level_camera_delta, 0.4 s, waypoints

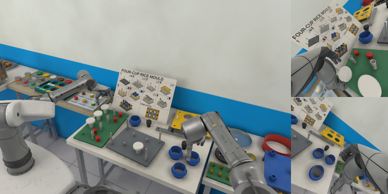R 225 703 704, 0 100 0, 51 0 86, 104, tips 9 -10 133, 25 112 135, 7 113 135, -11 113 131. L -256 796 1226, 0 100 0, -87 0 -49, 71, tips 12 -8 134, 26 -95 136, 7 -95 135, -11 -44 71. Base. Camera 893, 1 52 85, 100 -3 0

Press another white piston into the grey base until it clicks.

R500500500500500500500 L501514500500500500498t500498500i500500500m500502500r500500500 B500500500
